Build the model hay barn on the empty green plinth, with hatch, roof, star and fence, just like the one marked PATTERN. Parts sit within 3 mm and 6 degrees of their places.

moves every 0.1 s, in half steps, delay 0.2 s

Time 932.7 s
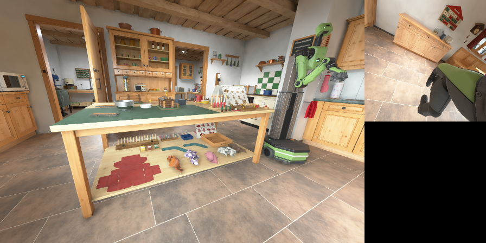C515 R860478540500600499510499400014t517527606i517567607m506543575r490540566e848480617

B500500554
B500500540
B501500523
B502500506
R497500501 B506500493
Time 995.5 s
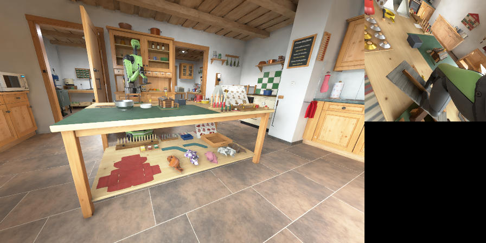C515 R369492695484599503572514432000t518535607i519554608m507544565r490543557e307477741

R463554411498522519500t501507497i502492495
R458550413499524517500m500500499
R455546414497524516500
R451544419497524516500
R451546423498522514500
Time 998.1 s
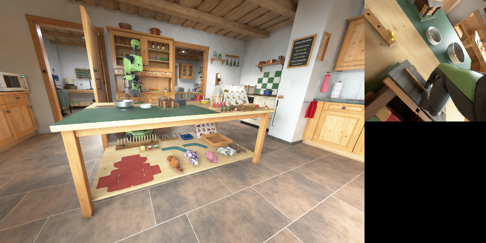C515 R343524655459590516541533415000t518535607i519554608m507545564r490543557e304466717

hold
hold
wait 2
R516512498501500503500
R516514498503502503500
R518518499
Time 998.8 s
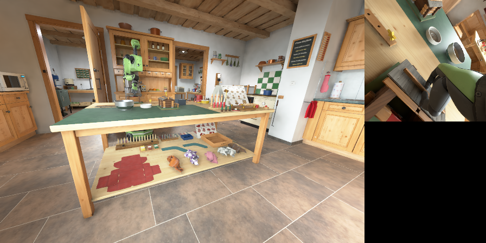C515 R343525655459590516541534415000t518535607i519554608m507544565r490543557e304466717

R517520501
R517520501
R518520499500502500500
hold
hold
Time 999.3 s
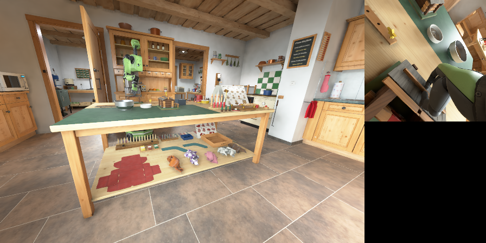C515 R343527655459589518539535415000t518535607i519554608m507544565r490543557e306465717

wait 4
Rt500502499i500498499
Rt501500500i500499500
Rt500498500i500502500
Rt500497500i500503500
Rt500496501i500504500
Rt500497500
hold
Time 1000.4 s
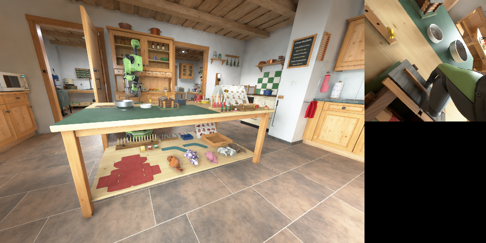C515 R343527655459589518539535415004t518533607i519557608m507544565r490543557e306465717

hold
R518510499
R521506498
R523500497
R526494496t500502500i500502500m500499504r500499504
R526482496i499502500m500500506r500498506
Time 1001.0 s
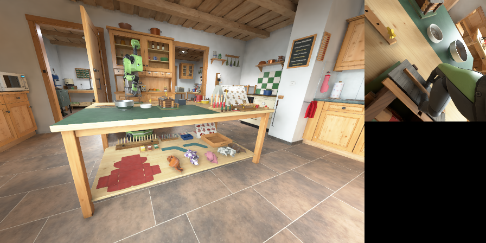C515 R344527655459589518539535415006t518531607i519559608m507544565r490543557e306465716

R523470497498500504500t499502500m500500506r500498506
R521464498m500500504r500499505
R520470500m500500503
R520482500499500502500
R520496500
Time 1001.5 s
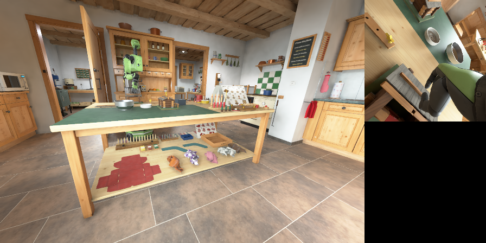C515 R345519655458589518539535415005t518533607i518561608m507544572r490540564e306464715

hold
R518510499499500502500
R518510499
R523506502500498500500t500493500i499506500
R536500503498496499500
R554492502498492495500
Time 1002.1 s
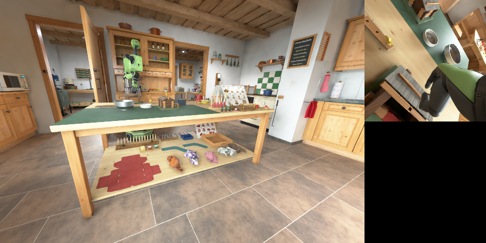C515 R345515654458589517539535415005t517533607i518561608m507544574r490540566e306464715

R572484500497486492500
R592476500496482489500
R606468499497478488500
R611462502495474487500
R610458503492474488500
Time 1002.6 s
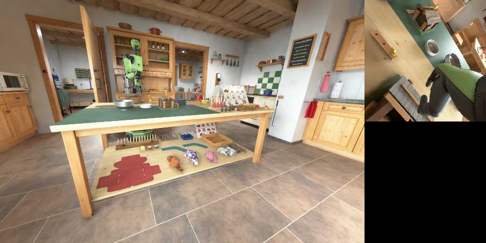C515 R358510654462592511551530419015t517526607i517567608m507544574r490540566e315461715

R609454505491474487500
R608450504491474487500
R605448505491476487500
R602444506491476487500
R599440509488476488500
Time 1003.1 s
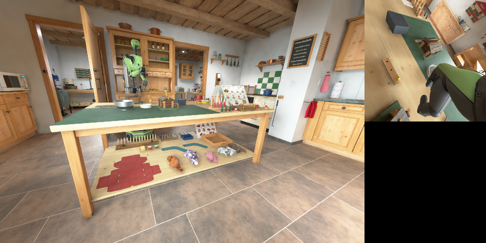C515 R381498654472596498570519431015t517526607i517567608m507544574r490540566e325456716

R595438512488476488500
R587440511488478488500
R577446510489482491500
R562460508493486492500
R546472505494490495500
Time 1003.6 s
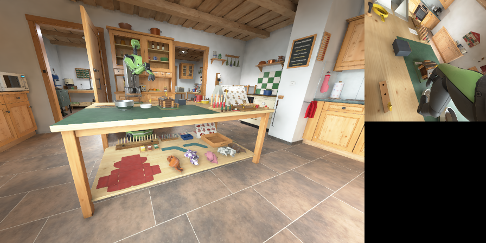C515 R403481655484597484585505447015t517526607i517567608m507544574r490540566e338449717

R530488502
R519496502498498499500
hold
hold
R510506498
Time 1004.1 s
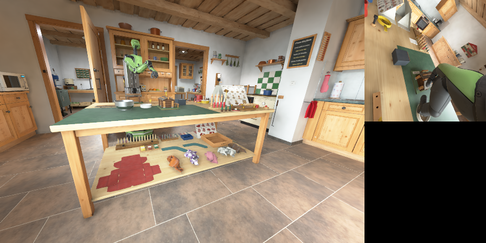C515 R412473657490597478589499454015t517526607i517567608m507544574r490540566e342445718

B498500496
B492500484
B483501466
R503502499 B474501449
R498500499 B468502438
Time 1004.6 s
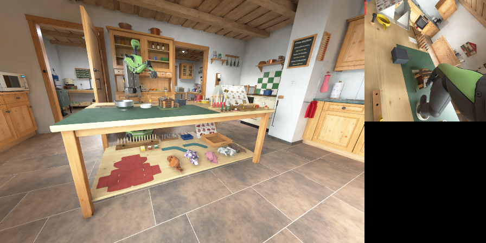C515 R403474653488597479587499450015t517526607i517567608m507544574r490540566e335445718

B466502433
B467502434
B470502442
B476501452
B484501469
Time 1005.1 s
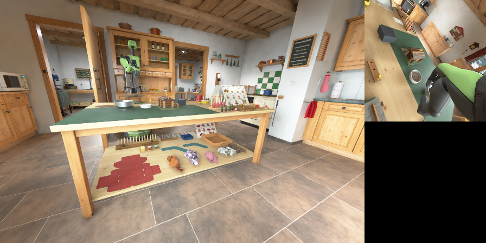C515 R355473646485597481574499433015t517526607i517567608m507544574r490540566e307445721

R512506492 B493500486
R517508492 B505500492
B518500486
B532500474
R508510488 B543499463
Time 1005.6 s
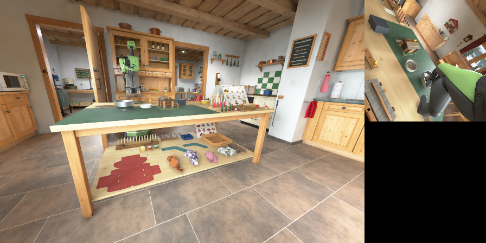C515 R338473643483597482568498427015t517526607i517567608m507544574r490540566e293445723

R506508487 B553498454
B560497448
B565497446
B566497446
R507506494 B566497448
